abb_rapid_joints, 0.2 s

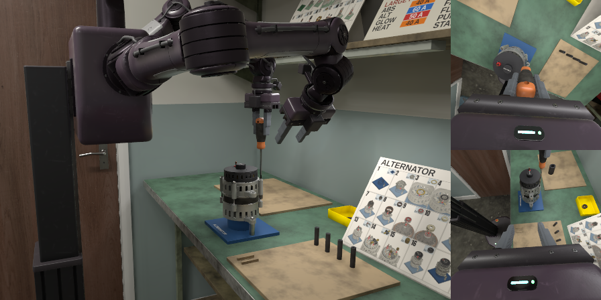R joints 126 82 -119 107 -71 46 35, 426 -276 366, 1 71 -71, 100 -1 0, 50. L joints 132 3 -131 89 -52 43 15, 511 16 345, 0 0 -100, 34 -94 0, 31. Torso joints 890. Base. Camera -93 -1052 494, 40 90 -17, 91 -41 0
T_ROB_R: MoveAbsJ [125.5,82.4,-118.6,106.7,-71.2,46.0,34.5], vmax, fine, tool0;
T_ROB_R: g_MoveTo 49.8;
T_ROB_L: MoveAbsJ [132.1,3.1,-131.2,88.5,-52.5,42.6,14.5], vmax, fine, tool0;
T_ROB_L: g_MoveTo 31.4;
Set_torso [890.2];
Set_base [0.0,0.0,0.0];

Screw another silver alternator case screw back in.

T_ROB_R: MoveAbsJ [125.6,82.3,-118.5,106.6,-71.3,46.1,34.6], vmax, fine, tool0;
T_ROB_L: MoveAbsJ [132.0,3.1,-131.3,88.8,-52.1,42.5,-14.2], vmax, fine, tool0;
T_ROB_L: g_MoveTo 23.2;
Set_torso [888.8];
Set_base [-0.1,-0.2,0.0];
